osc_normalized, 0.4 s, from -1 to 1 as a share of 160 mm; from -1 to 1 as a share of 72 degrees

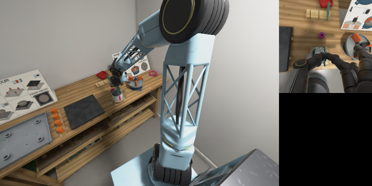R 715 -8 181, 51 -4 -86, 10 -99 11, 0, tips 0 -11 175, 30 94 176, 0 8 178, -30 97 176. Base. Camera 12 164 758, 63 -34 -70, -48 -88 0

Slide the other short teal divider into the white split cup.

[0.000, 0.001, -0.068, 0.000, 0.000, 0.000, 1.00, 0.000, 0.000, 0.000, 0.000, 0.000, 0.000, 0.000, 0.000, 0.000, 0.000, 0.000, 0.000, 0.000, 0.000, 0.000]
